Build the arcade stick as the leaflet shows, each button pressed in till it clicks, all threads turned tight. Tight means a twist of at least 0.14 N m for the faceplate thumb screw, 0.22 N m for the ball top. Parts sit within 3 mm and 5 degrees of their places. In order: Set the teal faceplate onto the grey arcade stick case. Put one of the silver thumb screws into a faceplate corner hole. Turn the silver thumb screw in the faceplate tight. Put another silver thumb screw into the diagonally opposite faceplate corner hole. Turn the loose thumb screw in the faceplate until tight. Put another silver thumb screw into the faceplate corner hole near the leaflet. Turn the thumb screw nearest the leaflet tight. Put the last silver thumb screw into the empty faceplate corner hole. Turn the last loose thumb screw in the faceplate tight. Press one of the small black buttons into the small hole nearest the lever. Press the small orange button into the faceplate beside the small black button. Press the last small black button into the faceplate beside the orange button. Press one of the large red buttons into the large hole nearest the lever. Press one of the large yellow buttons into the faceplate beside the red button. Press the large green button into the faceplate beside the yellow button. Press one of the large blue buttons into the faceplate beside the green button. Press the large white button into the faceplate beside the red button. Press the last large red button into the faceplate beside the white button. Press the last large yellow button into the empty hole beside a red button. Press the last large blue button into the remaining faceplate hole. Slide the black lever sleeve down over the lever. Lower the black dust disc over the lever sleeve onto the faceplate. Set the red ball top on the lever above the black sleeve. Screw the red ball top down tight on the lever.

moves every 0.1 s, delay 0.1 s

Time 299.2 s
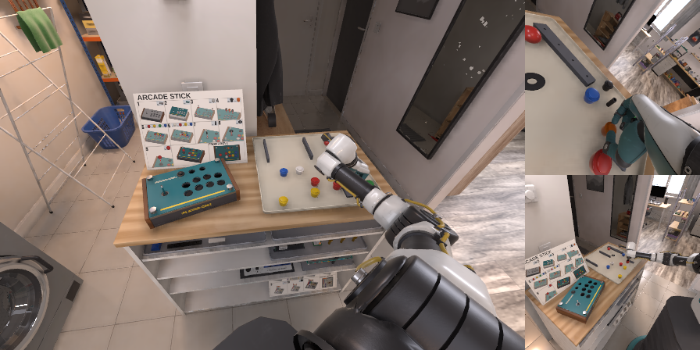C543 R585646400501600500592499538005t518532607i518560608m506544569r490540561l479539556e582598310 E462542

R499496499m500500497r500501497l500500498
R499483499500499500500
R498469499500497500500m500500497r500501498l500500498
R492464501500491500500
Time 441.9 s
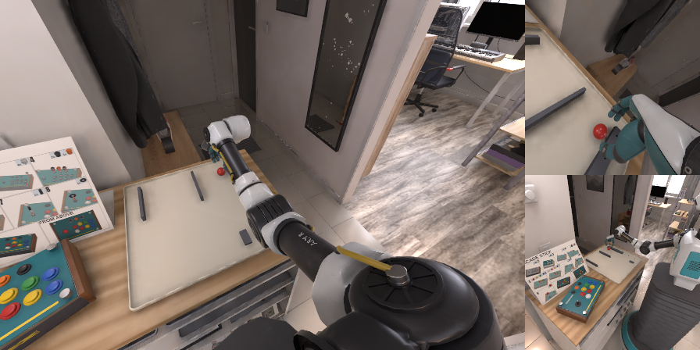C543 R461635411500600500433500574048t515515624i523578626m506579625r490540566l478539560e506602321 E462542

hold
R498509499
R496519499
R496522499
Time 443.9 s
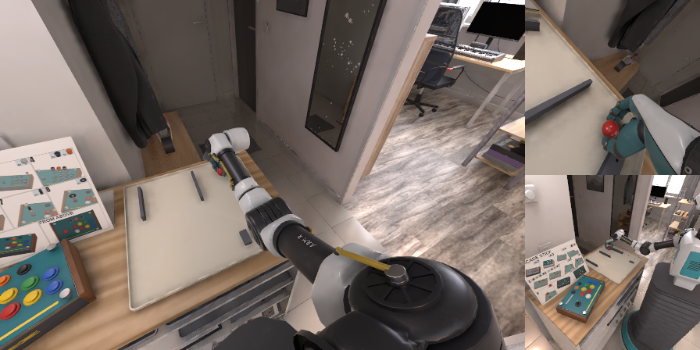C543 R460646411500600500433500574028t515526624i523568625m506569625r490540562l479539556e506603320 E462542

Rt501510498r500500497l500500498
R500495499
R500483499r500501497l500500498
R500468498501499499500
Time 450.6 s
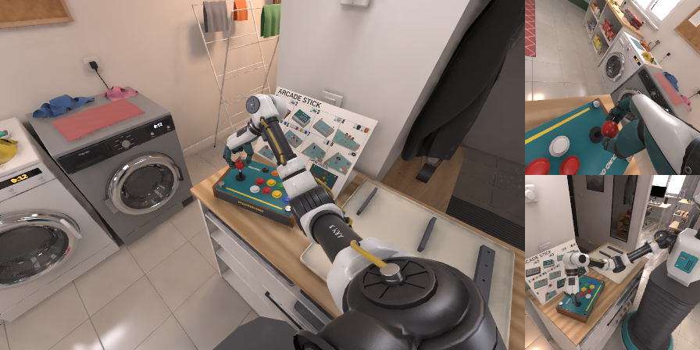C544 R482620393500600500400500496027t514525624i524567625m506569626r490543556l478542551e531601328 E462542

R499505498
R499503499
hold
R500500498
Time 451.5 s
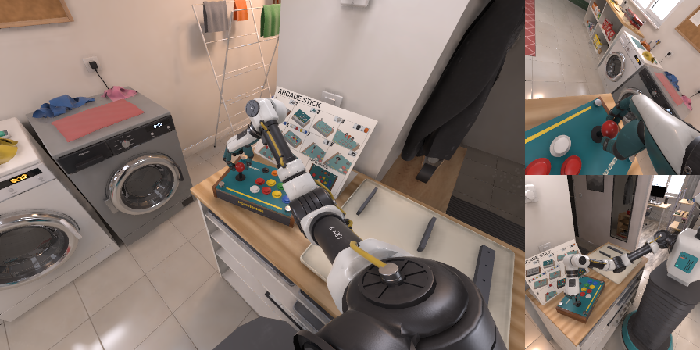C544 R482623393500600500400500496027t516525624i524567625m507568625r490543556l478542551e531602327 E462542

R500501499t501517496
R499501498500503500500i499491497m499494498
R499500498500520500500
R499500498500539499500
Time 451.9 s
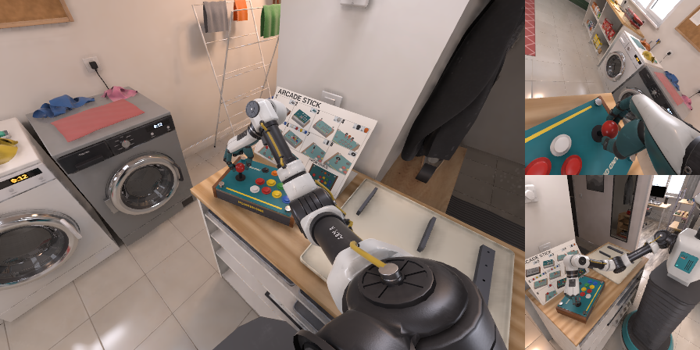C543 R482624393500600500400500497027t515525624i523567625m507568625r490543556l478542551e531602327 E462542

R499500498500550500500
R499500498500553500500
R499500498500554500500
R499500498501554500500
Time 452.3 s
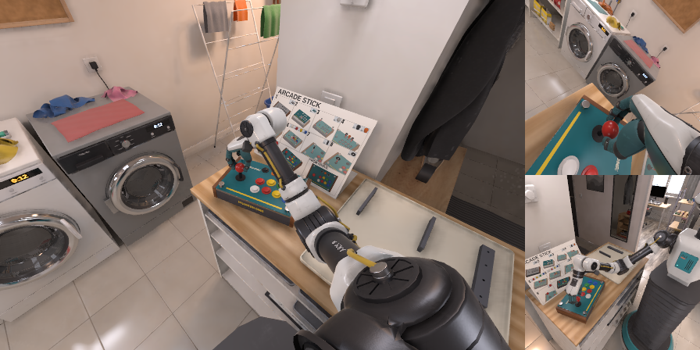C543 R482624393500600500415500553026t514526624i524566625m506568625r490543556l478542551e534612319 E462542

R499499498501554500500
R499499498500554499500
R499499498500554499500
R500499498500554499500
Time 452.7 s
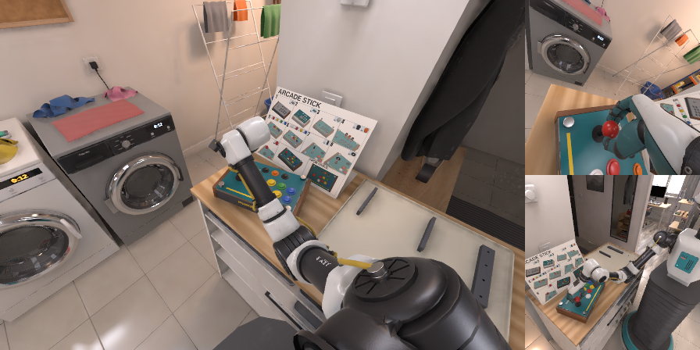C543 R482624393499600500471500596026t514526624i524567625m506569625r490543556l478542551e520618310 E462542

R500499498500553499500
R500499498500554499500t505515496m500493498
R499499498500554499500
R499499498500551499500
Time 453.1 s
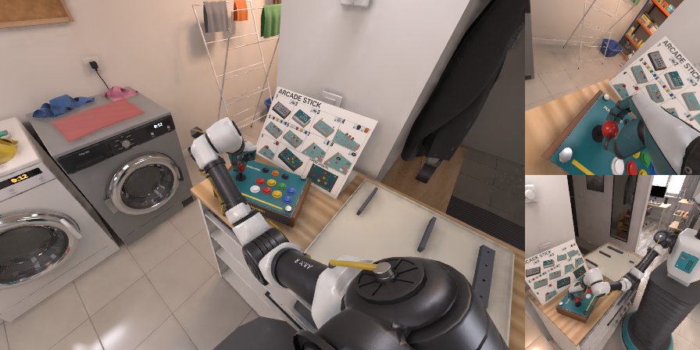C543 R482624393499600499540501591026t514526624i524567625m506569625r490543556l478542551e503614308 E462542

R499499497500534499500
hold
hold
hold
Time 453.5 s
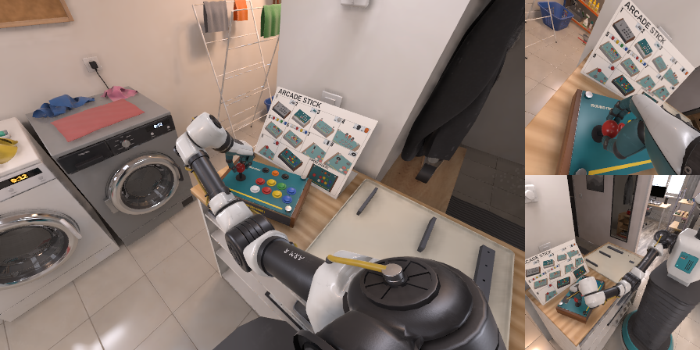C544 R482624393500600500578500563026t516527624i524568625m506569625r490543556l478542551e496607311 E462542

R499498498500499500500t501508498i499495499m500496499
R499498498500494500500t499500500i500499500m500499500
R499498498500476500500t500498500i500502500m500502500
R500499498500458500500t500496500i500504500m500504500
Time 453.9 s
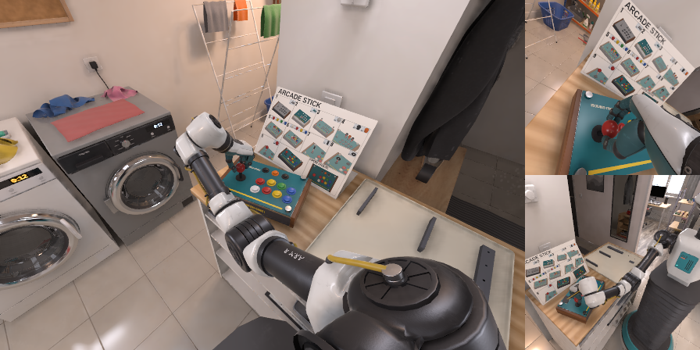C543 R482624393500600500576500565028t516526624i524569625m506569625r490543556l478542551e496607311 E462542

R500499498500448500500t499493500i500506500m500506500r500499502l500499501
R501498498500446500500i500506500r500497503l501498505
R501497498501446500500i500503500r500498506l500499503
R501498499501445500500r500499504l501499506
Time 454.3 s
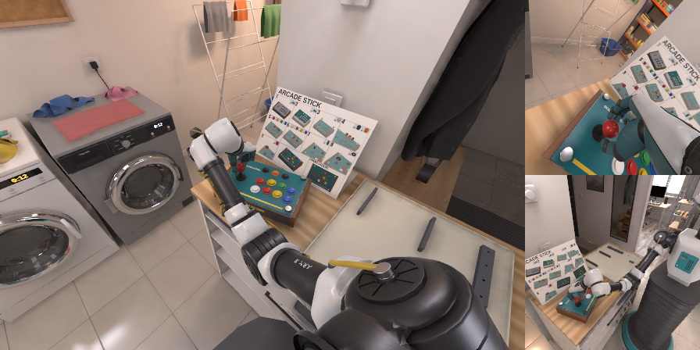C543 R482624393500600499524501597040t515520624i524575625m506575626r490542557l478541552e506616307 E462542

R500498499500445501500r500500503l501499504
R500498499499445501500r500500502
R501498499499446501500r500500502l500499502
R501498499500446501500r500500502
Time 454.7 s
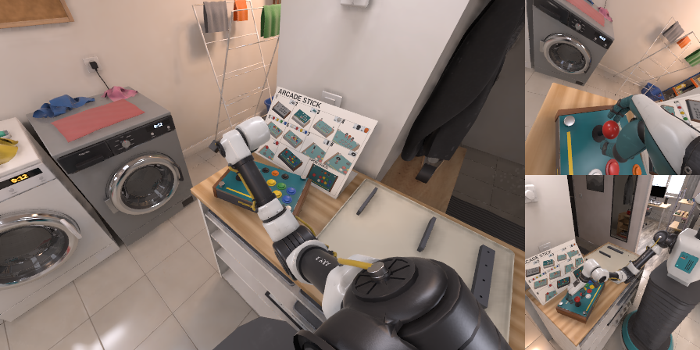C543 R482624393501600500452501588042t515518624i524576625m506576626r490540562l479539558e524618312 E462542

R501497499500445501500r500500502l500500501
R500497499499446501500t500504500i500495500m500494499r500500503
R500497500499446501500
R500498500499449501500m500495500
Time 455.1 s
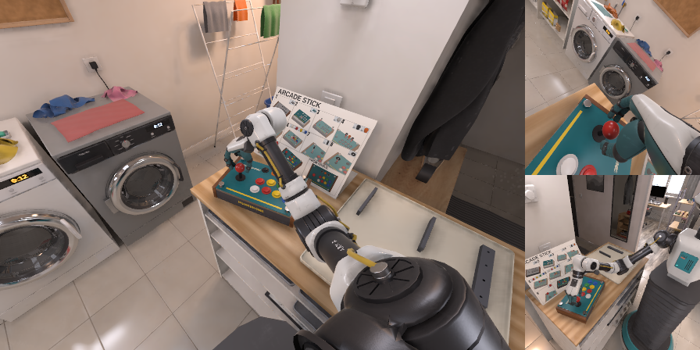C543 R481624393501600500405501532041t515519624i524575625m506575626r490540565l478539559e534609322 E462542

R500497499500467501500t500503500i500495500m500496500
R500497498500492501500t500503500m500496500
R501498498500521500500t499500500i499500500m500499500
R501498498500542499500t500506499i499499499m500499499r500500499l500500499
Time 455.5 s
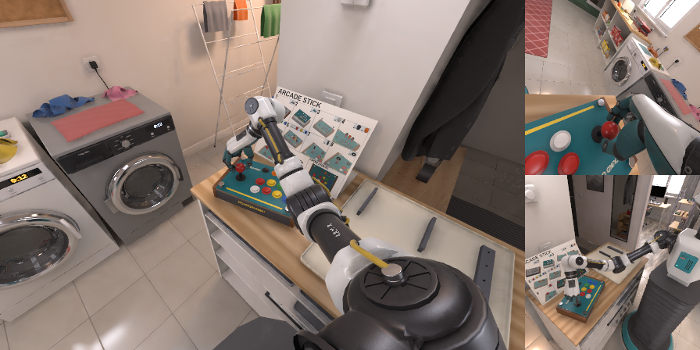C544 R482624393500600500401500487031t515522624i524568625m506568625r490540566l479539559e530600328 E462542

R500498497500552499500t501511498i499497499m500496498r500500497l501500497
R499498498501555500500t501515496i499493498m500493497
R499498499501555500500t502513497r500500497
R499498499501555500500t502514497i499492499m500491498r500500497l501500498
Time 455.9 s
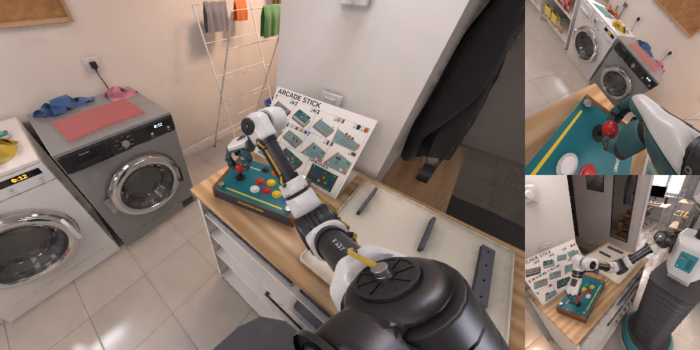C543 R482624393500600499412501547028t514526624i523568625m506569625r490540564l479539557e534611319 E462542

R499498498501555500500l500500498
R499498498500555500500r500500497l500500498
R499498498500556499500i499492498r500500497l500500498
R499498498500555499500
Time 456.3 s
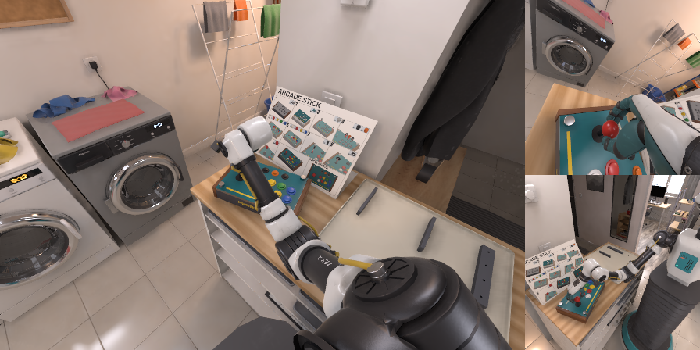C543 R482624393499600500467500594027t514526624i524568625m506569625r490540561l479539555e521618310 E462542

R499498498500555498500r500501497l500501498
R499498498499555499500
R499498498499555499500
R499498498499552499500t502510498i499494499m500493498
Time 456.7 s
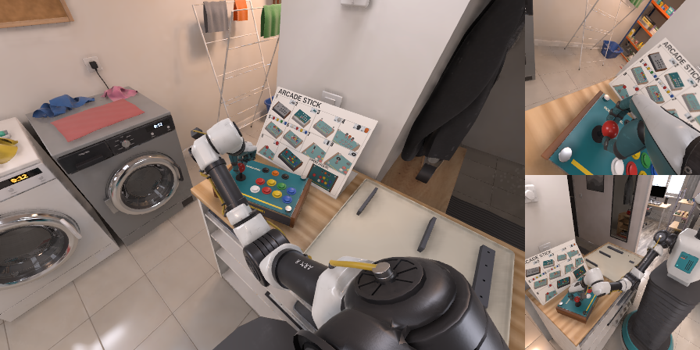C543 R482624393499600500539500592027t515526624i524568625m506568625r491541558l479540552e503615307 E462542

R499498497500533498500t501504499i500498499m500498499
R499498497500508499500t500499500i500501500m500501500r500500501
R499498497499479500500t500497500i500503500m500503500
R500498497499459500500t500495500i500505500m500504500
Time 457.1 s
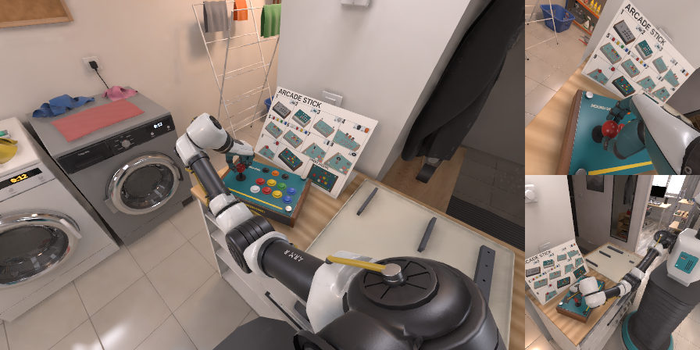C544 R482624393500600501576499565029t515526624i524569625m506570626r491541557l479540552e496608310 E462542

R500498498500448500500t500493500i500506500m500506500r500500503l500499504
R500498499500446500500t500495500r500500504l500499503
R501498499500445500500i500502500m500502500
R501499499500445500500l500500502
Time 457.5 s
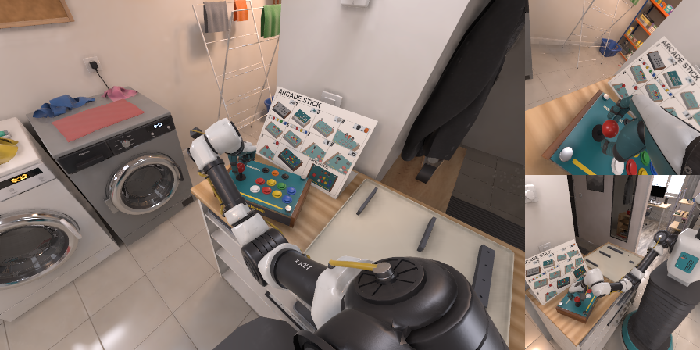C543 R482624393500600500524500597041t515519624i524575625m506576626r491541560l479539555e506616307 E462542

R500498499500445500500r499500502
R500498499500445501500
R500498499500446501500r500500502l500500502
R501498499499445501500r500500502
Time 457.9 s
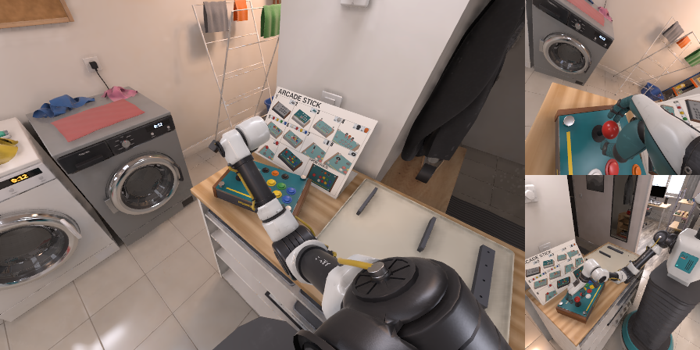C543 R482624393501600500452500588042t515518624i524576625m506576626r490541563l478539557e524618312 E462542

R500497499499445501500r500500502
R500497499499445501500t500504501i500495500m500494500r500500502l501500502
R500498499499446501500
R501497500499449501500t500504500i500495500m500494499
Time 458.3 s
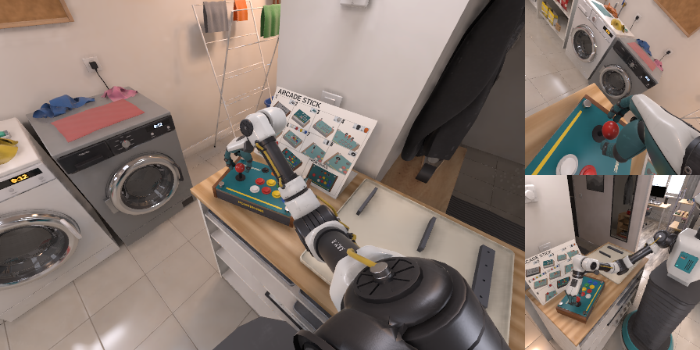C543 R481624393501600500405501532041t515519624i524575625m506575626r490541565l478539559e534609322 E462542

R500497499500468501500t500505500i500495500m500495500
R500497498500492501500t500502500i500498500m500499500
R501498498500521500500t500505499i499498499m500498499r500500499l500500499
R501498498500541500500t501511497i499497499m500496498r500500497l500500498
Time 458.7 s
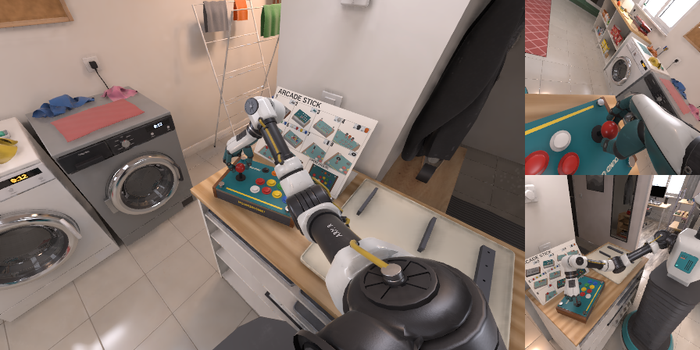C544 R482624393500600500401500487030t515523625i524568625m506568626r490541566l479539560e530601327 E462542

R500499497500552500500t502515496i499494498m500493497l500500497
R499498497500554500500t503515496i499493498m500492497r500500497
R498498498500556500500r500500497l501501497
R498498498501555500500t503514496i499492498m499491497r500500497
